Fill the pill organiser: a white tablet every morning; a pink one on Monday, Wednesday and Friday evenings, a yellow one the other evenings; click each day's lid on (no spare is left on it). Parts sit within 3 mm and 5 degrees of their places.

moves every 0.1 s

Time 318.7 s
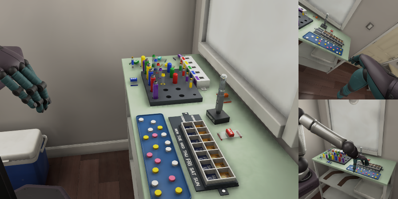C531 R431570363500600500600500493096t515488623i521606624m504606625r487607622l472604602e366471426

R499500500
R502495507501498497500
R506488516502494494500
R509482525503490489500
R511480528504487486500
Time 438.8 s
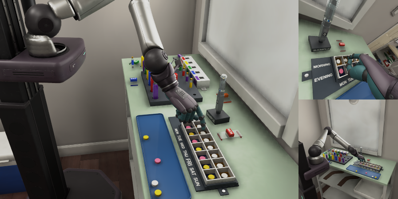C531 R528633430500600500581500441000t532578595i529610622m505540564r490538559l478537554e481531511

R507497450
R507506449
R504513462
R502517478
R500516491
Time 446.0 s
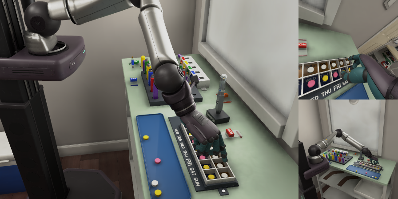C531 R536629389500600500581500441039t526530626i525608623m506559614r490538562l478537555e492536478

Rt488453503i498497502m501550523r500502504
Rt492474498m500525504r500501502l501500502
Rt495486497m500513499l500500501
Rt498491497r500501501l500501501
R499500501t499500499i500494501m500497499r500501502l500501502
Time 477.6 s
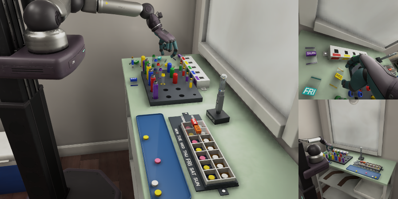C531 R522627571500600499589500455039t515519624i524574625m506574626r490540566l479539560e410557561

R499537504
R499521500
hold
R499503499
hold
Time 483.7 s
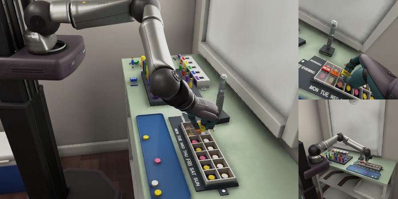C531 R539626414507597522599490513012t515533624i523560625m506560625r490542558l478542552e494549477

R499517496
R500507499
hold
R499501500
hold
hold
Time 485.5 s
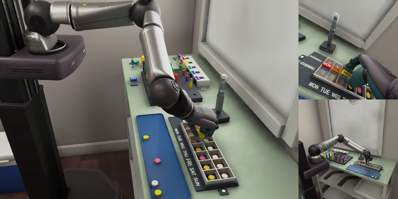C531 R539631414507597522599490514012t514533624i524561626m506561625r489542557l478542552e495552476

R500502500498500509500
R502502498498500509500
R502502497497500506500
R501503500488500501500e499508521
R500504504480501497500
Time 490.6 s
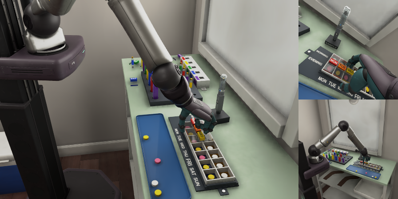C531 R536626418496600505599503513059t516509624i523583625m506583625r490541563l479539559e461503429

R495413536t500518499i500493500m500496499r500500498l500501498e452443525
R482450554498501498500i500494500l501500497
R478475563499503500500t499498500i500496500m500496500r500500502l500500501
R475489568499505500500i501497501m500496501
R473496570498507500500m500496501
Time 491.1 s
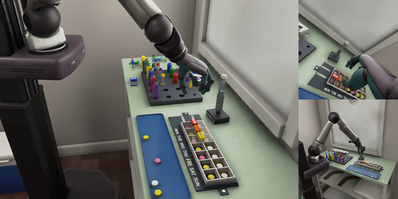C531 R532603436502600499599499511040t515522624i523576625m506578625r490540565l479539559e447485440

R472499571498508500500t500499500i501500500m500501500
R472499571498508500500t500505499i500498499m500499499r500500499l500500499
R472500571498508500500t500499500i500499500m500498500r500500501l501500500e496488526
R473500571498508500500t500499500r500500501e500490529
R473500571498508501500t500497501r500500501l500500501e503492532
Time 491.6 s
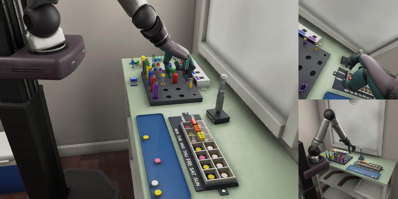C531 R522603463502600496600498500038t515521624i524574625m506575625r490540566l479539559e443480449

R473500570498508501500
R472500570498508501500
R472500570497508501500
R472500570497509501500
R472500571498509501500
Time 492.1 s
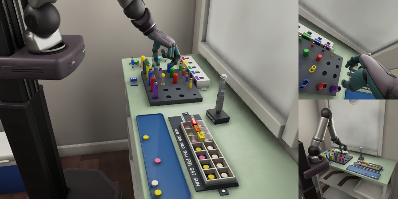C531 R512602491500600493599499489039t515519625i524574626m506574625r490540566l478539560e446478462

R472500571498509501500
R472500571498508500500e524511533
R473500570498508501500
R473500570498508501500
R473500570498508501500
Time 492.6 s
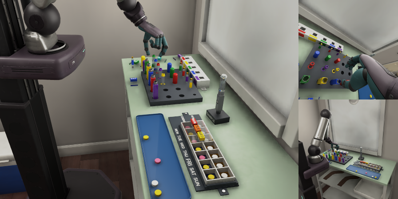C531 R503603518498600490597499478039t515519625i524573626m506574625r490540566l478539560e455482475

R472500571498508501500
R472500570498508501500
R472499570498508501500
R472499570498509501500
R473500570498509501500
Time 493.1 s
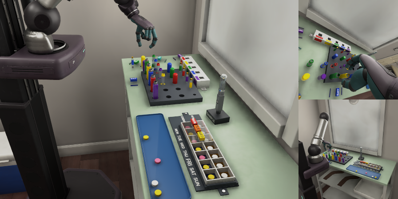C531 R493603546496599488594500467039t515519625i524573626m506574625r490540566l478539560e463491494

R473501570498508501500
R473507569498507501500
R474515566499505501500
R477530557
R481545547500502500500
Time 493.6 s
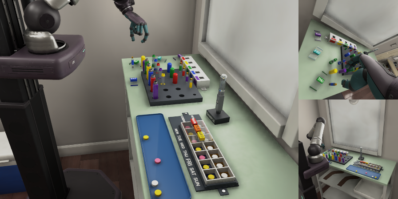C531 R483606572493599486591500459039t515519625i524573626m506574625r490540566l478539560e465504516

R487558531
R492565518
R496563508
R497554502
R498536500
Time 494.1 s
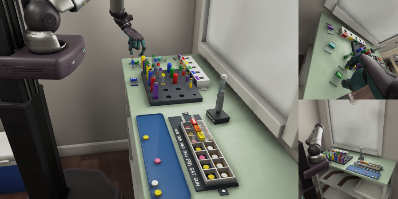C531 R480629581493599485591500458039t515519625i524573626m506574625r490540566l478539560e466522529

R499520499
hold
hold
hold
hold
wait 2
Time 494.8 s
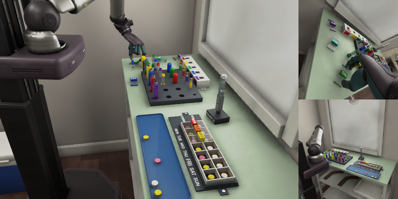C531 R480635581493599486591500458039t515519625i524573626m506574625r490540566l478539560e466525531

hold
hold
R499499498
hold
hold
R499499499
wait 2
R499505499500503500500t500513500i500487500m500488500
R499510499500505500500
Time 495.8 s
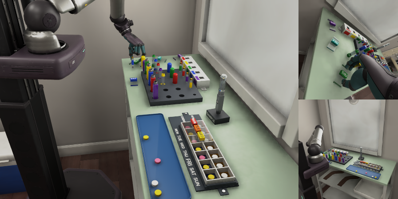C531 R480635581493599486590500457028t515525625i524568626m506569626r490540566l478539560e467525531

R499512499t500513500i500490500m500488500
R499509499t500505500i499495500
R499505499t500501499i499497499m500499499
Rt501505498i499495499m500498499r500500498l501500498
Rt501507498r500500497
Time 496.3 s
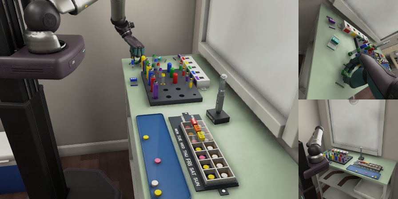C531 R480638581493599486589500454013t515532624i523560626m506561625r490540566l479539559e467528532

Rm500497499l501500497
Rt501507498i500496499r500500497l501500497
Rr500500497
Rr500500497l500500498
R499501500t500507498r500500497l500500498
R500500502
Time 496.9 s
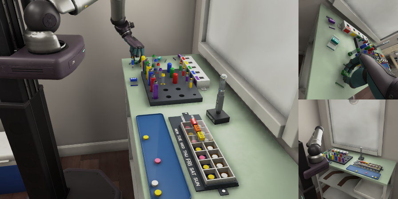C531 R480638581493599486589500454013t515532624i524560626m506560625r490540560l479539555e467528532

R501497504r500501498l500501498
R501492505
R501485503
R501475502r500501499l500501499
R500465499
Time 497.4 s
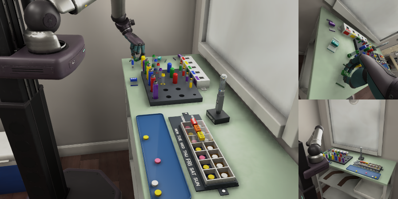C531 R481633582493599486589500454012t515533624i524559626m506561625r490541558l478541553e466527532

R500451498
R502440494t501507498m500497499r499501499
R509438482
R518445467500499500500
R526461452500498499500
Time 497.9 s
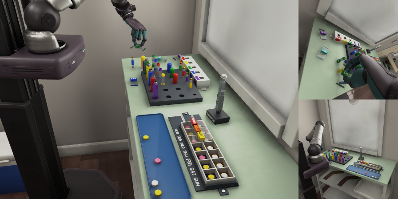C531 R484613577493599486589500454012t515533624i524559626m506561625r490542558l478541552e466513523

R532477442501496499500
R535490437501494498500
R537496435501493498500
R537498434501492498500
R537499433502492498500
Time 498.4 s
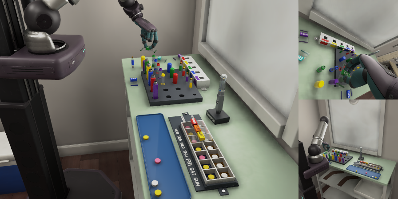C531 R499609553496599488592499462012t515533624i524559626m506561625r490542558l478541552e469500503

R536499432502492498500
R536499432502492497500
R535499432502492497500
R534499432502492497500
R532499430502492498500t502506499
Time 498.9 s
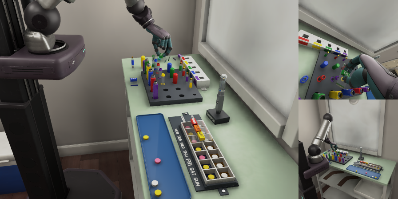C531 R513609527501600490596496472012t515533624i524559626m506561625r490542558l478541552e467492484

R530499430502492498500
R528499428502492498500
R526499428502492498500
R524499427503492498500
R523499426503492498500
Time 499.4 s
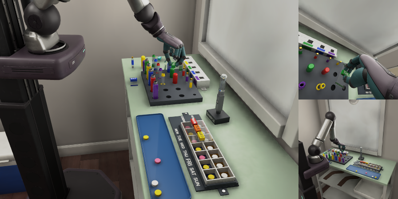C531 R525609500504600494598495483012t516532624i524560626m506560625r490542558l478541552e462487467

R521499426503491498500
R519499425503491498500
R516499424502492498500
R515499424502492498500t501506499e485506447
R512500424502492498500
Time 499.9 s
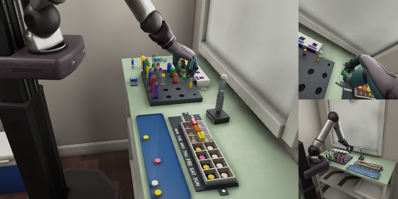C531 R532609472507600497600493494013t515532625i524560626m506560625r490542558l478541552e456486451

R511500423503492498500t501505499
R510499423503492498500i499497499m500498499r500500501l500500501
R509499423503492498500t500503499
R508499423503492498500i499498499m500499499r500500502l501499502
R507500423503492499500t500503499m500499500r500500502l501499502
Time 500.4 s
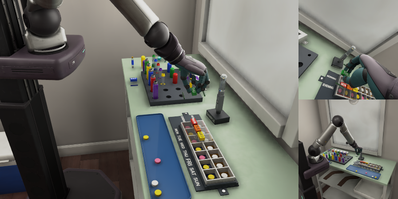C531 R536609442509600502599491504013t515532625i524559625m506560624r490542559l478541554e448492429

R507499423503492499500t500505499
R507500423503492499500t501507498i500497499m500498499
R507505425502494498500t501508498r500500499l500500499e489529464
R506513428501496499500i500496499m499496499r500500498l500501498e495533468
R505530441r500501498e502540469
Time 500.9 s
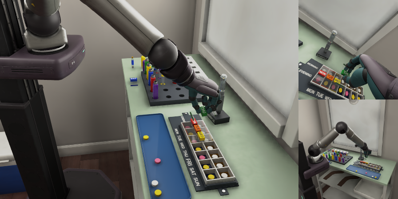C531 R539610416510599506599490512012t515533624i524560625m506561625r490542559l478540554e442503413

R504545457r500501498e506548469
R502551475e508548473
R500547488500500499500e507541479
R500532496t500506498m500497498e505528487
Re503516493
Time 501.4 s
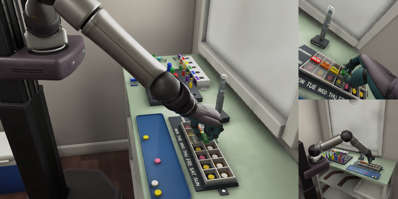C531 R540628404510599507599489513012t515532624i524559625m506560625r490542558l478541553e444519403

Rt500505499m500498499r500500501
R499502501t501507498
Rt501508498m500497499
Rr500500499
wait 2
Rl500500499
hold
R499499502
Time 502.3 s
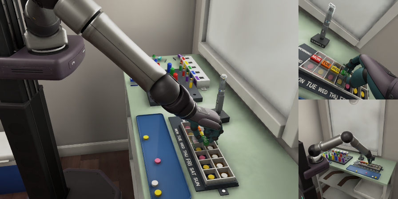C531 R540629404510599506599489513012t515532624i524559625m506560625r490542558l478541552e444521402

hold
hold
hold
hold
R500502502
R500505502500499501500
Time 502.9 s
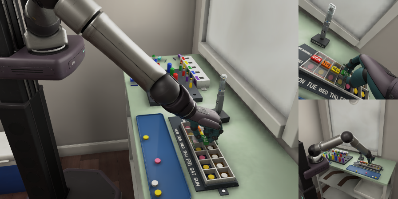C531 R540629405510599506599489513012t515532624i524559625m506560625r490542558l478541552e444521402

R498506502
R496504501500499502500
R497503501499500506500
R500503501498500509500
R502503499498500509500
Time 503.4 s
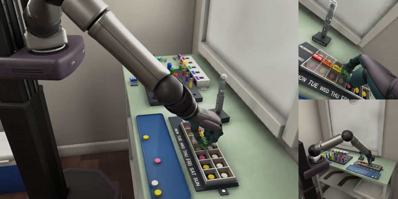C531 R540631405504600506599495514012t515533624i524560626m506561625r490542558l478541552e448520405

R502502498496500506500t501506499i499495499m500495498
R500503501488500501500
R499504505479500498500
R498506508480500497500t500505498m500496498
R498506507t500504499i499496499m500498499r500500501l501500501
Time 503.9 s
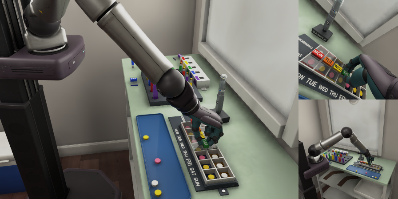C531 R541632405503599488599499514012t515533624i524559626m506560625r490542558l478541552e454515412

R499509504t500503499i499497499r500500502l501499502
R498511503t501504499r500499502
R498513502t501506498
R498514501t502507498m500498499
R498515501500500501500t501508498i500496499m500498500r500501499l500501499
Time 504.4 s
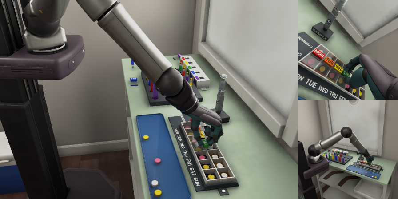C531 R541633406505599484599498514013t514531624i523558625m506559624r490541560l479540554e455515412

Rr500501498
R497514501
Rl500500499
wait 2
R496511501t501505499i500498500m500499500
R496509501t500499500i500499500m500499500
R497507501t500498500i500502500m500502500
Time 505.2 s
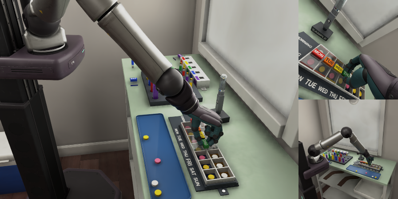C531 R541633406505599484599497514013t514530624i524558625m506559625r490542558l478541552e455515412

R497504501t500495500i500505500m500505500
R496502501t500489500i501514500m500513500r500500502l500500502
R497497501t501485500i501519500m500513500r500500503l500500503
R498485501t502483500i500521501r500499504l500499503
R499471503t502487500i500517501r500500504
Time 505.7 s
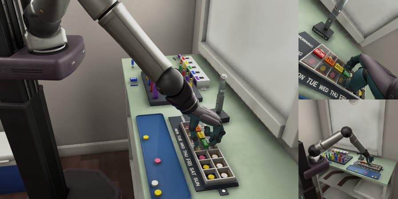C531 R541633406503599485599499514041t515518624i524574624m506572625r490542561l478541555e455514413

R498453510t501499501i500504501r500500502l501498503
R495444522t500505501i500496501r500500502l501499504
R493450540i500493500r500500502l501499503
R490463556i500495500
R488479568501502500500r500499501l500500501
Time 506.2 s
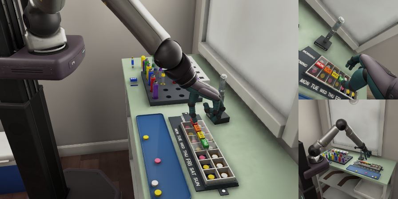C531 R539615415504599484599499514041t515519625i524575625m506573625r490542564l479539559e452498425

R487490574501503500500r500499501
R486496577502504501500
R486498578502504501500r500499501
R486499577502505501500
R486499577502505500500e511486554
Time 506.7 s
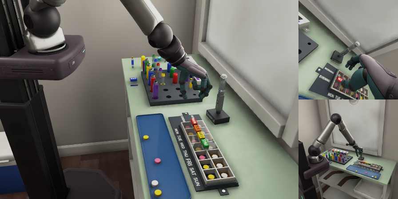C531 R535613444502599487600499509040t515519625i524574625m506573625r490540566l478539560e455489443

R486499577502505500500e510488555
R486500577502505500500e508490556
R486500577502505501500e506492559
R486500577502505501500e504494560
R486499577502505501500
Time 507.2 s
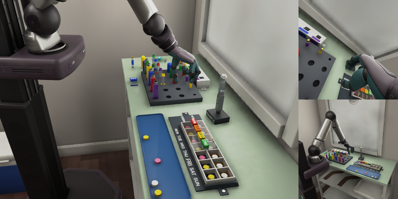C531 R530613475501599489600499502040t515519625i524574625m506573625r490540566l478539560e459485465

R486499576502505500500
R486499577502505500500
R486500577502505500500
R485500577502505500500
R485500576503505500500
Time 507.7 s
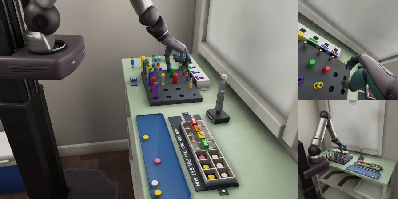C531 R526613505500600492600499495040t515519625i524574625m506573625r490540566l478539560e458485485

R485500576503505500500
R485500576503505500500
R486499577502505500500
R486499577502505500500
R486499577502505500500
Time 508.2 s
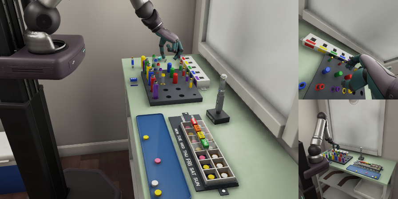C531 R521613535500600495599499489040t515519625i524574625m506573625r490540566l478539560e459489498

R485500576503505500500
R485500576503505500500
R485499576503505500500
R486499576502504500500
R486500576502504500500
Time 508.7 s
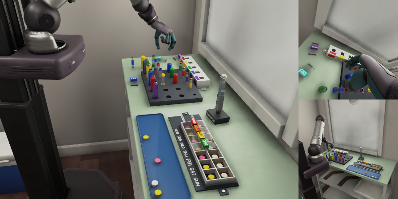C531 R517613562500600498598500482040t515519625i524574625m506573625r490540566l478539560e462498511

R486505575502504500500
R486514572
R488531560
R491547544501501500500e501552542
R494555526
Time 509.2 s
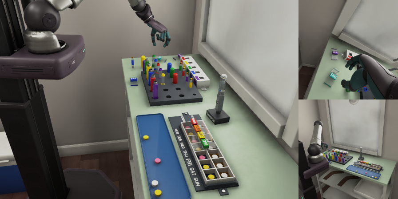C531 R512620591499600499598500478040t515519625i524574625m506573625r490540566l478539560e463514527

R497552512
R498537504
hold
R499508499
hold
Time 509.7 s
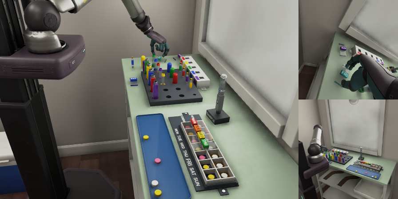C531 R511634594499600500598500478040t515519625i524574625m506573625r490540566l478539560e463524533

hold
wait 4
R499499498
R499499497
hold
hold
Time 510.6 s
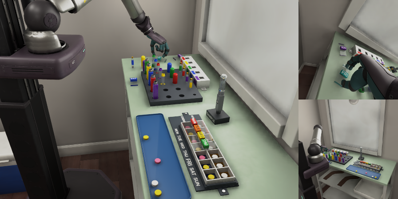C531 R511635594500600500598500478040t515519625i524574625m506573625r490540566l478539560e464524533

hold
hold
R500505499500503499500t500513500i500488500m500489501
R501510499500505499500
R500512500t500513500i500487500m500488500
R500509500t500505499i499497499m500498499
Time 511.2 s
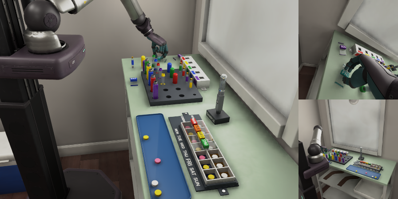C531 R512637594500600500597500475017t515531625i524563626m506563626r490540566l478539560e464527534

Rt500508498i499496499m500497499r500500497l501501498
Rt500502499i500498500r499500500l501500500
Rt500505498i500496499m500496499r500500499l500500499
Rt500506498i500495499m500496499r500500497l500500497
Rr500500497l501500497
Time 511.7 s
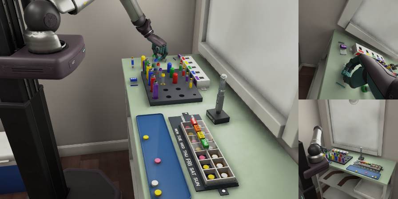C531 R512638594500600500597500474012t515533624i524560625m507561625r490540563l479539557e464528535

Ri499497499r500500497
Rr500500497l501501498
R499497499t501506499l500500498
R499487499
R499472499r500501498l500501498
R499453497
